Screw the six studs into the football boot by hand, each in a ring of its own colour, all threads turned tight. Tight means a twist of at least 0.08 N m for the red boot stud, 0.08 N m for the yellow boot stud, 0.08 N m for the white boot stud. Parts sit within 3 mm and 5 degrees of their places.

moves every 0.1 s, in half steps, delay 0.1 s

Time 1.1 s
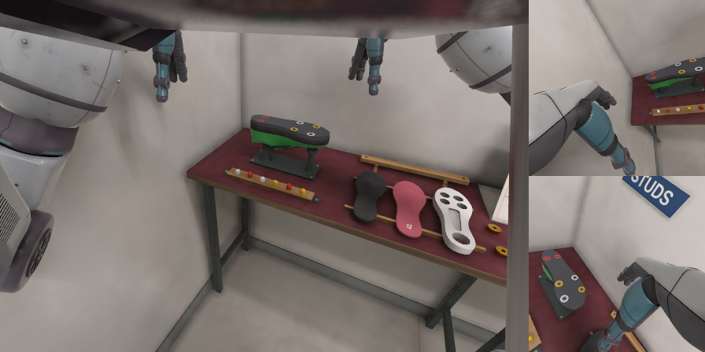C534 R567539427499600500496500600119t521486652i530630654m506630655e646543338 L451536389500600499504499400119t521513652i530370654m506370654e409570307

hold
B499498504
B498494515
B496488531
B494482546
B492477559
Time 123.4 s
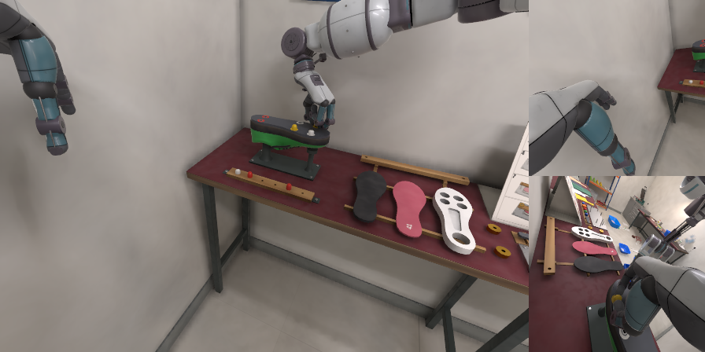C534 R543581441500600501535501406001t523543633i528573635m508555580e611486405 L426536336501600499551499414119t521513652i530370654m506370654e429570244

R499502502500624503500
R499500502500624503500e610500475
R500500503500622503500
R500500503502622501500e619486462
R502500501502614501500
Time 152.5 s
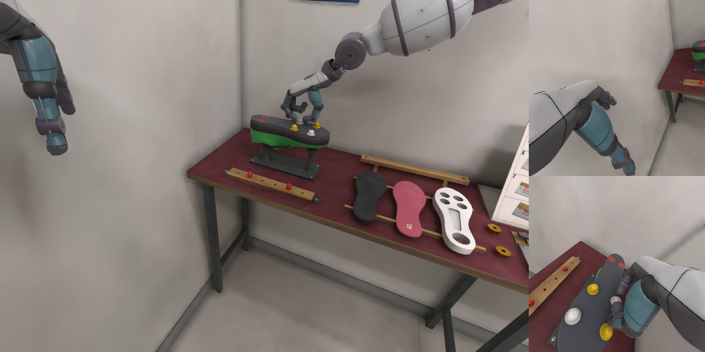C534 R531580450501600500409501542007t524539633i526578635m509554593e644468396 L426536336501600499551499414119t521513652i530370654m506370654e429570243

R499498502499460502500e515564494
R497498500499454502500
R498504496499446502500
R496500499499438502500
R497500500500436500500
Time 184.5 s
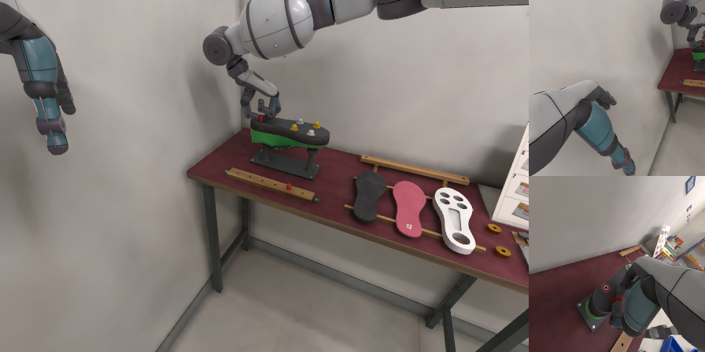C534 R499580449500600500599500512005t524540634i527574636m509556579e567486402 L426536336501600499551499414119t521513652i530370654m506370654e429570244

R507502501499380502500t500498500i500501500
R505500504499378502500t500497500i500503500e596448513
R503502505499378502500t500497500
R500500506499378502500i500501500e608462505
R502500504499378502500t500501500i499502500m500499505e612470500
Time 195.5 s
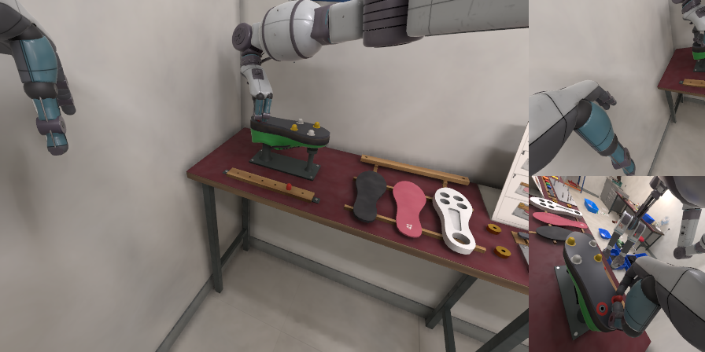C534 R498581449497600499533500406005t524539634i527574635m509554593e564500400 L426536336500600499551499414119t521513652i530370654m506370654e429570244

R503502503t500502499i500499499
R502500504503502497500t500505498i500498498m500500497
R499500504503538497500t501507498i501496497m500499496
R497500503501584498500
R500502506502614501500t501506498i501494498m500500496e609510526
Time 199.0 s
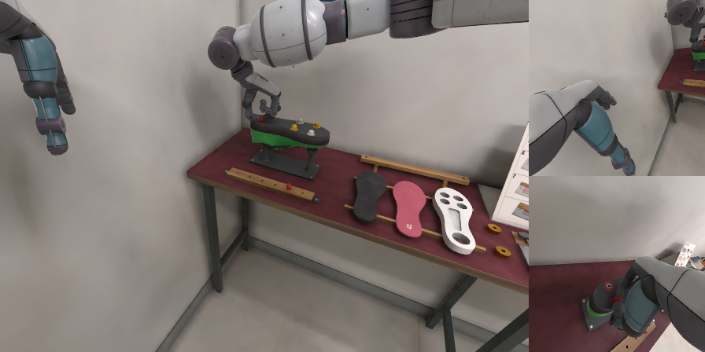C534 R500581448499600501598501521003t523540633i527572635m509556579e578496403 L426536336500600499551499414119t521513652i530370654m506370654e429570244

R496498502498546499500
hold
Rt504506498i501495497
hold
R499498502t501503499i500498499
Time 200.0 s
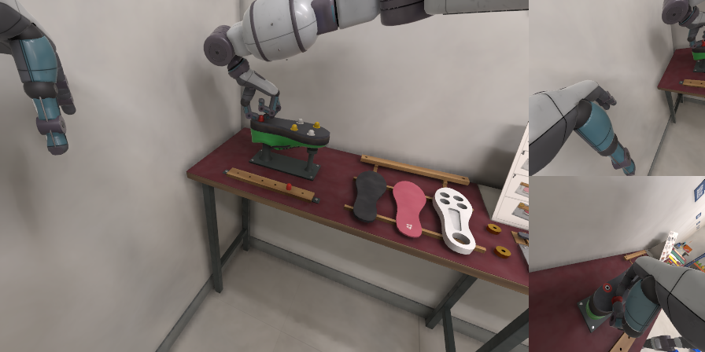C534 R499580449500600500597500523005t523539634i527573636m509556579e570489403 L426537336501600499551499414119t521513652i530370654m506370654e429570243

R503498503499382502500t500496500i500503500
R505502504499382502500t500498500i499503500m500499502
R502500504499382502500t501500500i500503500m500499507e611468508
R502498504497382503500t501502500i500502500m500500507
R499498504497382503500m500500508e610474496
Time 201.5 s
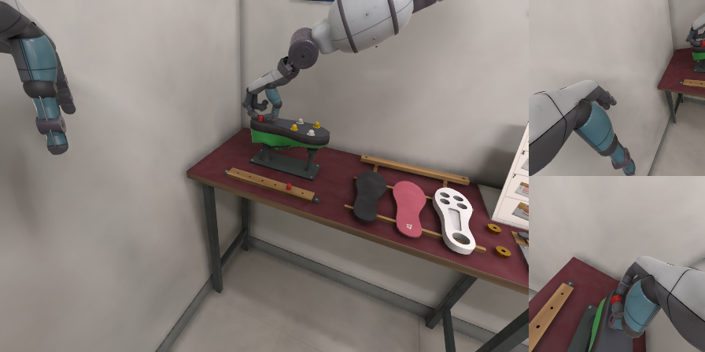C534 R499579451501600500411501546008t524538633i527578636m508555593e616469404 L426536336500600500551499414119t521513652i530370654m506370654e429570243

R497502500499456502500
R499498502499454502500
R497498500499452502500
R498500499500450500500
R498502499500446500500
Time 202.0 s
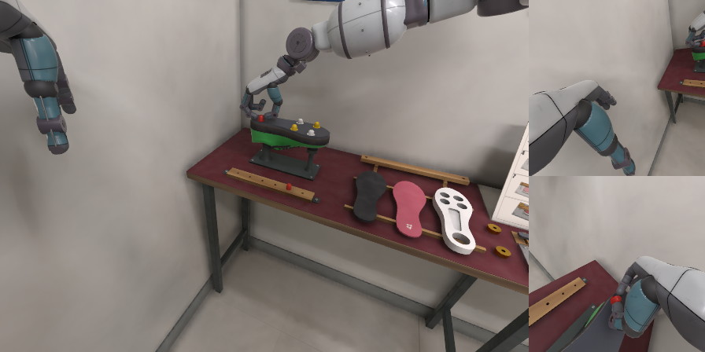C534 R498580451501600500400501508008t524538633i527578636m508555593e619483404 L426536336500600499551499414119t521513652i530370654m506370654e429570244

R496500499499436502500e460544501
R497502497499426502500
R496500499500416500500
R497504497500402497500e387530504
R495504496500390497500
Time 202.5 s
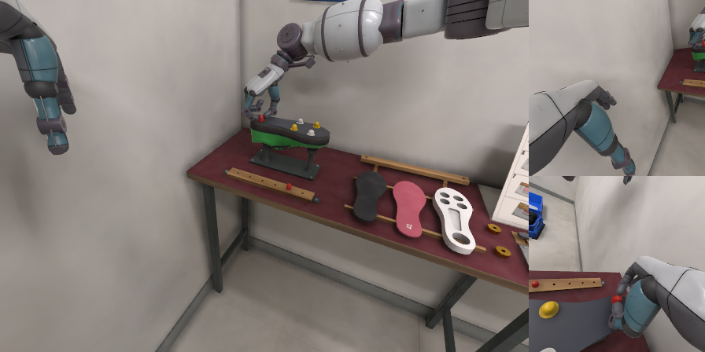C534 R498580450499600501415500447008t524538633i527578636m508555593e608495404 L426536336500600499551499414119t521513652i530370654m506370654e429570243

R495500496500384497500e341508494
R497500495500382497500
R498498496501382496500
R500498497502382494500e361490469
R501498498504382495500
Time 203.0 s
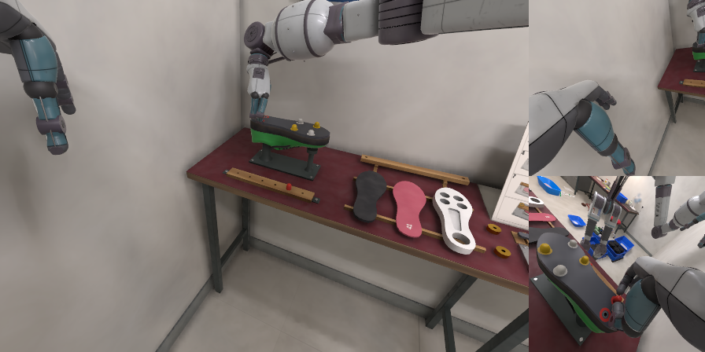C534 R498581449497600499501499400008t524538633i527578636m508555593e573499402 L426536336500600499551499414119t521513652i530370654m506370654e429570244

R503496500504396495500t500501500
R504502501502438494500
Rt500502500i500497500
R502502504504496495500t500501500i500495500
Rt500499500i500495500
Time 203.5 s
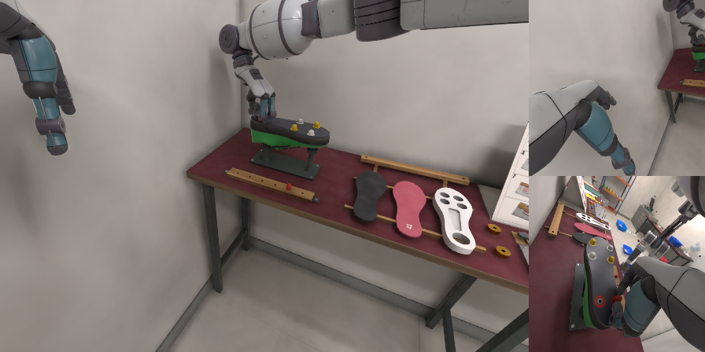C534 R498581448499600499557500418006t524539633i527577636m508555593e558497398 L426536336500600499551499414119t521513652i530370654m506370654e429570244

Rt500499500i500495500
Rt500501499i500499499
Rt501508497i501494496m500500497
Rt502513494i502489493m500499496
Rt502514494i503486493
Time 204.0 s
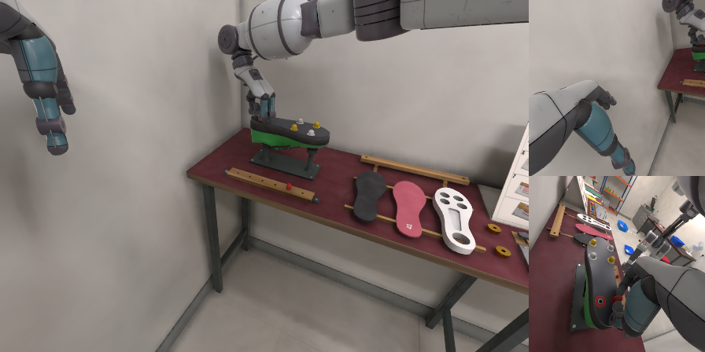C534 R498581449500600501557501418003t524541633i527573635m508555591e558496398 L426536336501600499551499414119t521513652i530370654m506370654e429570244

Rm500500496
Rt502513494i503486493m500500496
Rm500500496
Rm500500496
R502500501500514500500e500498500
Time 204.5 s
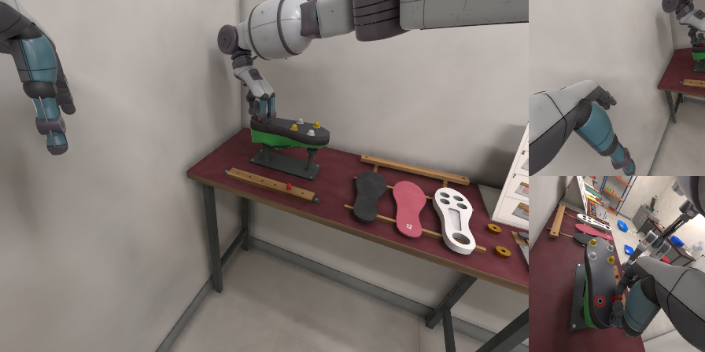C534 R498581448500600501557501418001t524542633i528572635m508554585e558497398 L426536336501600499551499414119t521513652i530370654m506370654e429570244

R500502503500558500500m501500496
R499502504500600500500e549512513
R499502504502620501500m500501497
R500504503502622501500e632506530
R502502504500622503500
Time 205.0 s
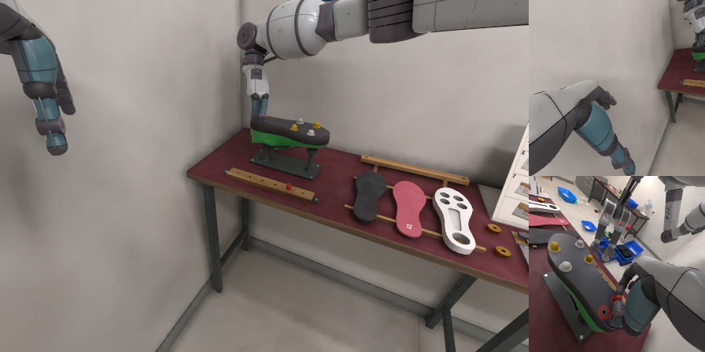C534 R497581449501600502492502400002t524542632i529572635m509555580e567498401 L426536336501600499551499414119t521513652i530370654m506370654e429570244

R502502504500622503500e664496520
R503502503500618503500
R503500503500612503500e646478503
R504500501500600506500
R504500501502586504500e592462494
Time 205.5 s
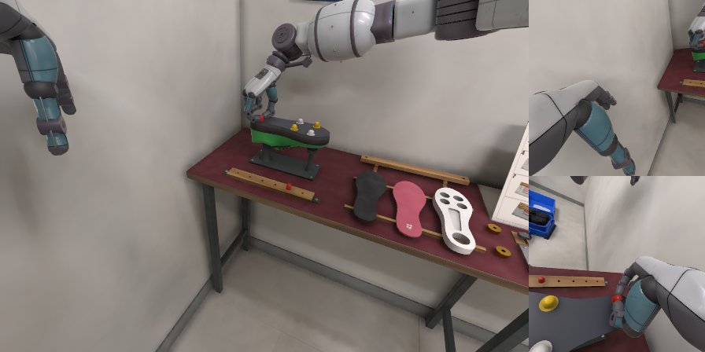C534 R498581451503600500410502456002t523541632i529572635m509555580e603496405 L426536336501600499551499414119t521513652i530370654m506370654e429570244

R504500501500578503500
R503500500500566503500e542448496
R503500500500554503500
R503500500502544501500t504514494m500501499
R503500500501542498500
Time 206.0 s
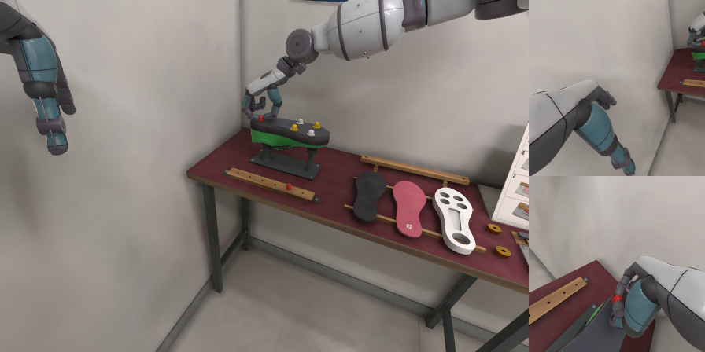C534 R498581451500600499401501514002t523541632i529572635m509555580e618485404 L426536336501600499551499414119t521513652i530370654m506370654e429570243

R503500500501542498500
R503500500501544498500
R503500500500544500500
R501500498500542500500
R501500498500542500500
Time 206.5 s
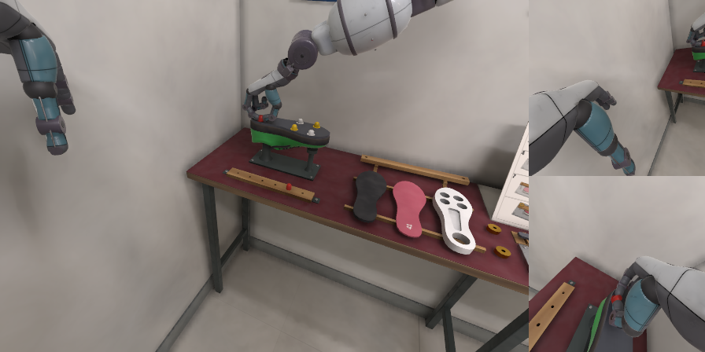C534 R499581451500600499413501550002t525542633i529572635m509556579e617472404 L426536336501600499551499414119t521513652i530370654m506370654e429570243

R501500498501544498500
R503500500501544498500
R503500500500552500500
R501502498500570500500
R501502498501584498500e462522507
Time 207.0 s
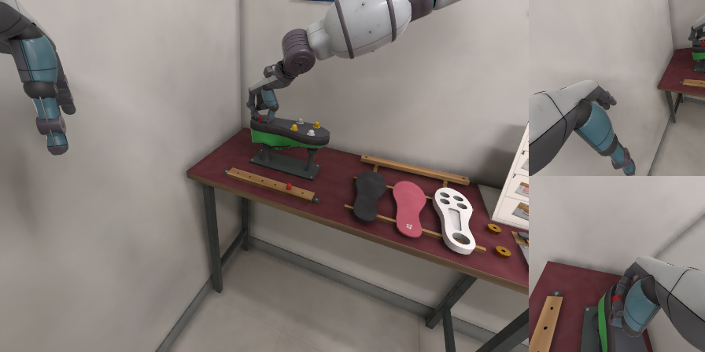C534 R500581451500600499441501581002t525542633i529572635m509556579e617474404 L426536336501600499551499414119t521513652i530370654m506370654e429570243

R501502498501598498500e435516508
R501502496501612498500
R500502497501622498500e394524505
R498502496500624497500
R498502496500622497500e382534494
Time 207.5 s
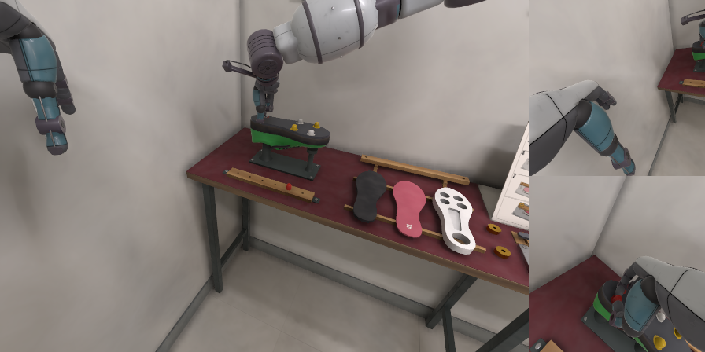C534 R500581450498600500531501595002t523541633i529572635m509556579e601480406 L426536336500600499551499414119t521513652i530370654m506370654e429570243

R498502496500622497500
R495500496498624496500e391544484
R495500496497624497500t508515492i501488493
R494502498497590497500
R496502499497542497500
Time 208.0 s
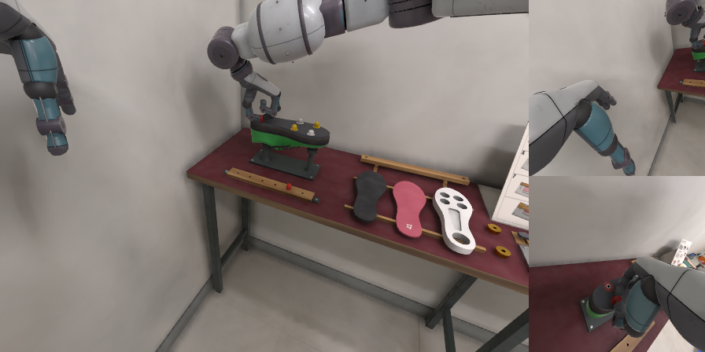C534 R500581448498600501598501518002t520541633i529571635m509556579e575490403 L426536336500600499551499414119t521513652i530370654m506370654e429570243

hold
R499502502
Rt509514493i501489494
Rt504506498i500495498
Rt500499500i500499500
R499500502i500501500
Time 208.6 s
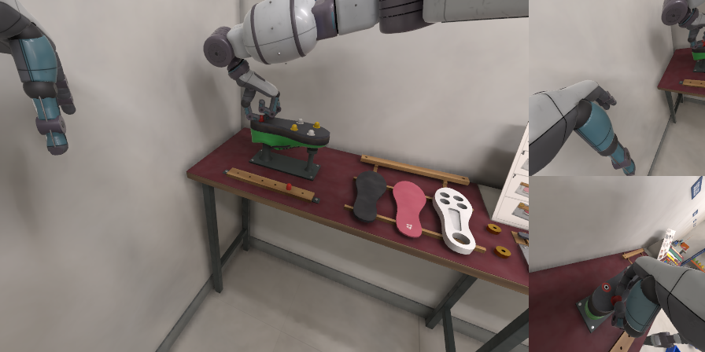C534 R499581448500600500600500510002t520541633i529571635m509556579e571493402 L426536336500600499551499414119t521513652i530370654m506370654e429570243

Rt500499500
Rt501499500i500502500
Rt501498500i500502500
Rt501494501i499507500m500499502
Rt502493500i498509500m500499507
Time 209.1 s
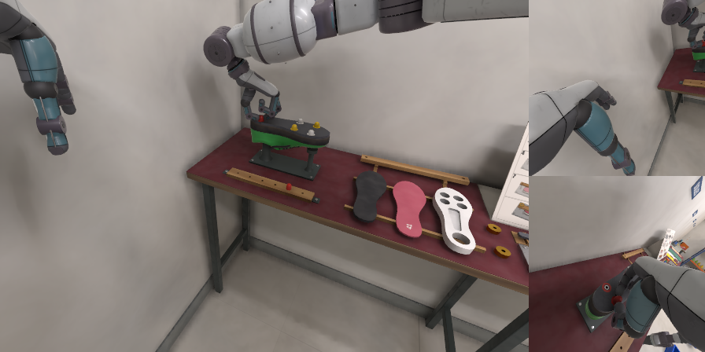C534 R499581448500600500600500509005t520539633i529573635m509556579e571493402 L426536336501600499551499414119t521513652i530370654m506370654e429570243

Rt503496500i498507500
Rt503499500m500500507
Rt502501500m500500507
R500496500i499500500m500499506
R500490500m500499504
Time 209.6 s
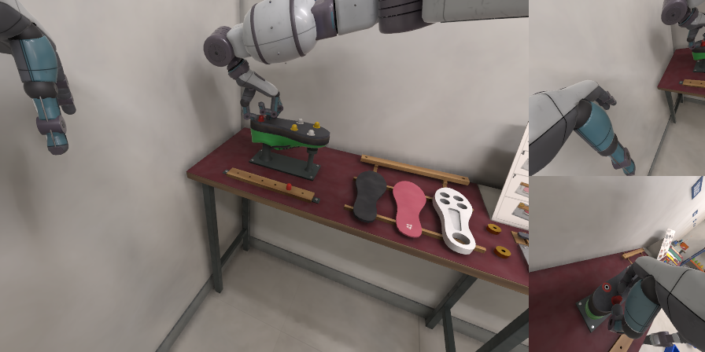C534 R499581448499600500600501509014t523534633i526582635m509555588e571493402 L426536336501600499551499414119t521513652i530370654m506370654e429570243

R500484500m500500502
R507482482500484500500e525476508
R518480460500464500500e555464515
R534482435500442500500e585460517
R544490417500428500500e602462515
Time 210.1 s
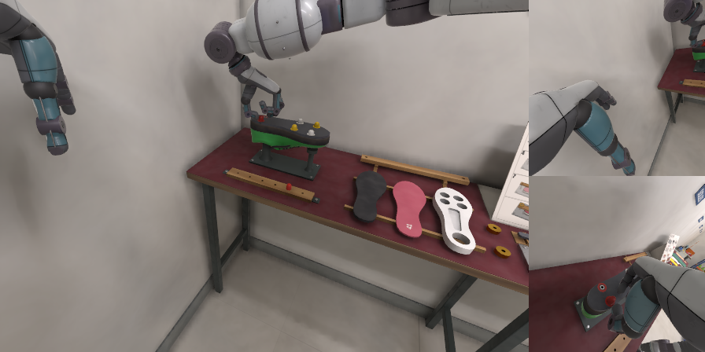C534 R500577445500600500598500521013t524534633i526582635m509554593e576489404 L426536336501600499551499414119t521513652i530370654m506370654e429570244

R550498403499418502500e607464509
R552510398497414500500e608470505
R555518397497412500500e608476499
R557532401497410500500e605486494
R551544415497416500500e597496490
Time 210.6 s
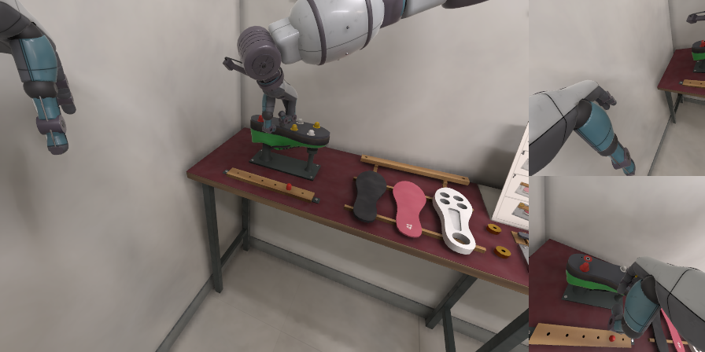C534 R513577421500600500560500580013t524534633i526582635m509554593e603480406 L426536336501600500551499414119t521513652i530370654m506370654e429570243

R543552434497426500500e583504489
R533556455497440500500e564512489
R522556474499456502500e546518492
R513566490499474502500e522528495
R513588498e500544497
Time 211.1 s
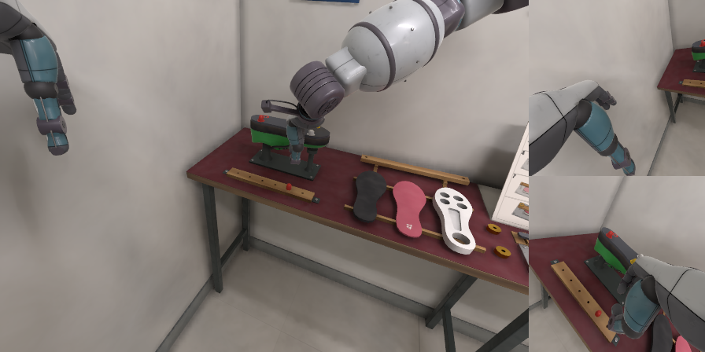C534 R523590405500600500503500600013t524534633i526582635m509554593e621481404 L426536336501600499551499414119t521513652i530370654m506370654e429570244

R508592499e493558496
R504578501e501566493
R502550501e506554492
R503524500e507528495
hold
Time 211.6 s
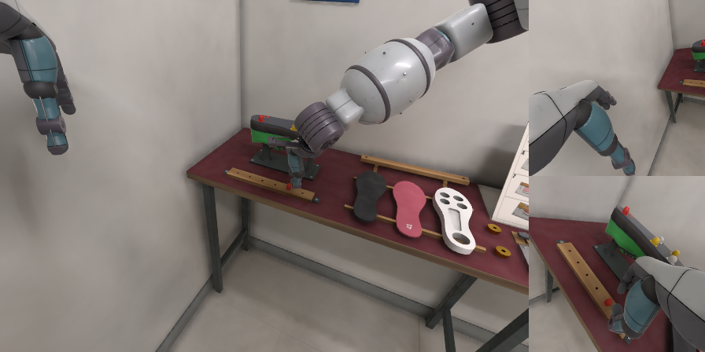C534 R525609405500600499498501600013t524534633i526582635m509554593e622495402 L426536336501600499551499414119t521513652i530370654m506370654e429570243

hold
R500500500
hold
hold
hold
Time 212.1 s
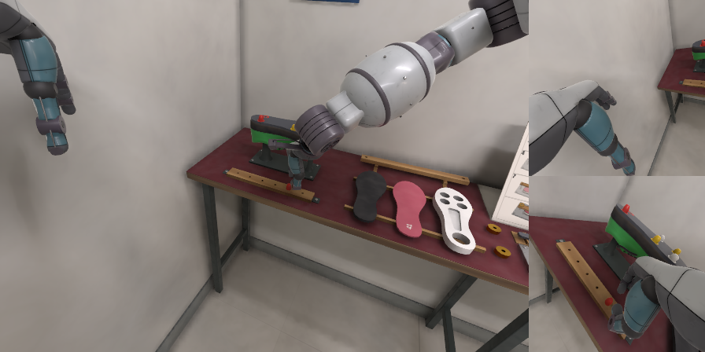C534 R525610405500600499498501600013t524534633i526582635m509554593e622495402 L426536336501600499551499414119t521513652i530370654m506370654e429570243

R494512500
R490522499
R490532499
R492530501
R494524500
R498516499
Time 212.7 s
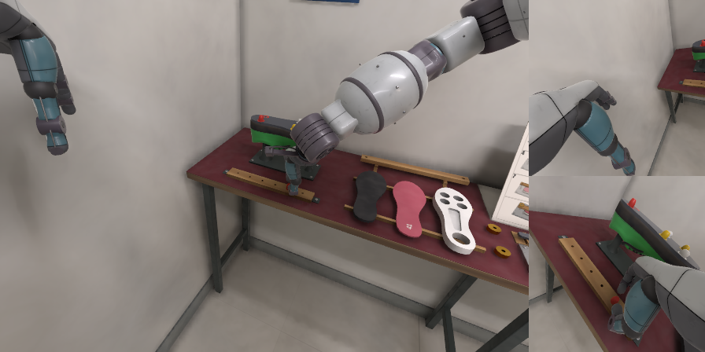C534 R523615405500600499498501600013t524534633i526582635m509554593e619499402 L426536336501600499551499414119t521513652i530370654m506370654e429570243

R500510500
hold
R500502500
hold
Ri500500501
hold
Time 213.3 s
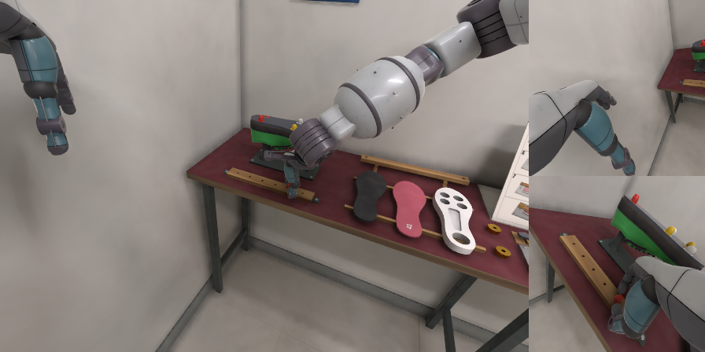C534 R523617405500600499499501600013t524535633i526581635m509554593e618501402 L426536336501600499551499414119t521513652i530370654m506370654e429570243

hold
hold
R500504500
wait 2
Rt501501500i500499501
Rt500505500i500496501
hold
Ri500495500
Rt500502500i500495500
hold
Rt500502500i500496501
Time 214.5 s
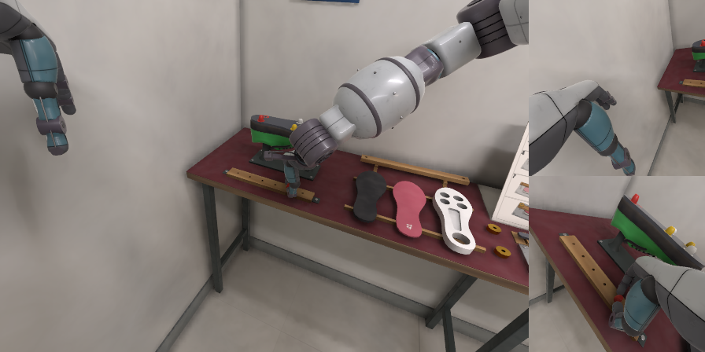C534 R523617405500600499499501600005t524539633i527576635m509554593e618501402 L426536336501600499551499414119t521513652i530370654m506370654e429570243

Rt501499499i500500501
Rt501501498i500499499m500500498
Rt501504498i501497498m500499496
hold
Rt500505499i501496499m500500496
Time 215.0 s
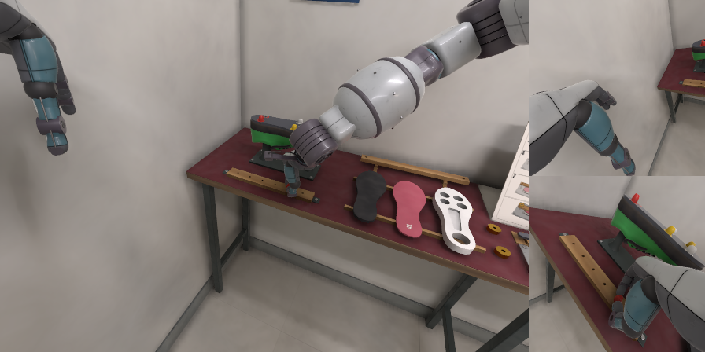C534 R523618405500600499499501600004t524540632i527574634m509554591e618501402 L426536336501600499551499414119t521513652i530370654m506370654e429570243

Rm500500496
Ri500495499m500500496
Rm500500496
Rm500500496
R500496500m500500496e496492502
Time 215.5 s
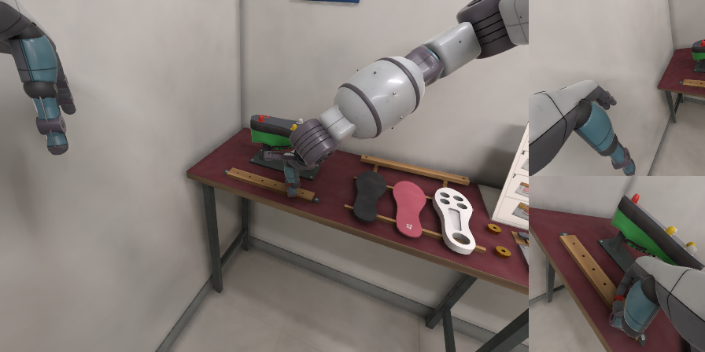C534 R523617405500600499498501600002t524541633i527573634m509554584e618501402 L426536336500600499551499414119t521513652i530370654m506370654e429570243

R500490500
R500484500m500501497
R501478498500498500500
R500458500500492500500
R499434502500480500500e530452502
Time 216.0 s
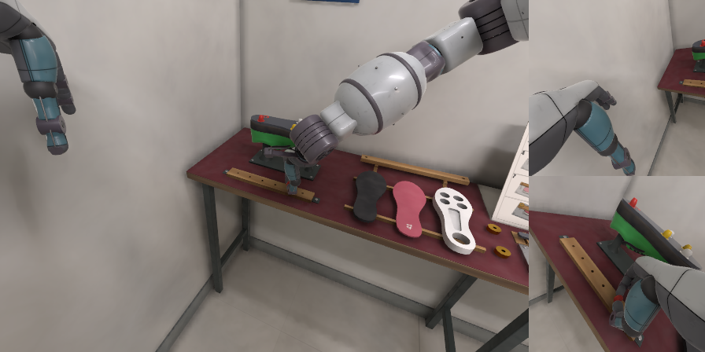C534 R523614405500600499498501600003t524541633i527573635m509555579e619499402 L426536336501600499551499414119t521513652i530370654m506370654e429570243

R497406503500454500500e555422497
R498390506498430499500e594422482
R493382520498418499500e610428469
R491390532497416500500e594426469
R483408545497422503500e559424477
